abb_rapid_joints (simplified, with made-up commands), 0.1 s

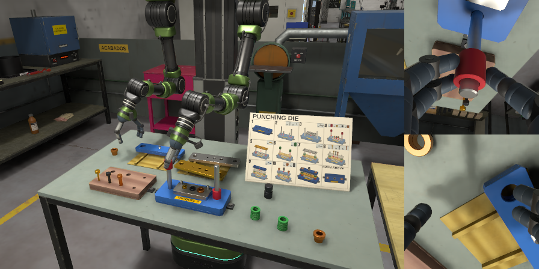R joints 5 -19 127 -17 -71 -155, 393 -278 972, -1 0 -100, -86 50 1, 81, tips 0 -50 146, 12 48 147, -12 49 147. L joints -12 21 87 7 -66 -153, 647 33 1022, 0 -42 -91, 99 11 -5, 22, tips 0 20 144, 12 -20 146, -12 -18 146. Torso joints 754. Base. Camera 1504 453 1540, -87 -29 -40, -31 95 -2
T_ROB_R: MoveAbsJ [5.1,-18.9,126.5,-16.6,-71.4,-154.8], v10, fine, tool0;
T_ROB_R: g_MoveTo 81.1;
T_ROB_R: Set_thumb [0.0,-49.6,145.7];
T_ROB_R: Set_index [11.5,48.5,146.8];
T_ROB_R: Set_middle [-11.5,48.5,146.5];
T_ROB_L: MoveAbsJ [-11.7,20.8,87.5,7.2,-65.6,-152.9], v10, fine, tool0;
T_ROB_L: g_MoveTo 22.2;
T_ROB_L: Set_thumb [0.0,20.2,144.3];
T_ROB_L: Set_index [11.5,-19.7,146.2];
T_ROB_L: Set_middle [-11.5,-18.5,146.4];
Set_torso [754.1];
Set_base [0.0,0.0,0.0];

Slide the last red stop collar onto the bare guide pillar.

T_ROB_R: g_MoveTo 81.7;
T_ROB_R: Set_thumb [0.0,-49.4,145.7];
T_ROB_R: Set_index [11.5,49.1,146.7];
T_ROB_R: Set_middle [-11.5,48.9,146.5];
T_ROB_L: MoveAbsJ [-11.7,19.5,81.4,7.6,-58.2,-153.9], v300, fine, tool0;
T_ROB_L: g_MoveTo 7.7;
T_ROB_L: Set_thumb [0.0,9.2,141.3];
T_ROB_L: Set_index [11.5,-9.7,143.2];
T_ROB_L: Set_middle [-11.5,-9.3,143.3];
Set_base [0.2,-0.1,0.0];
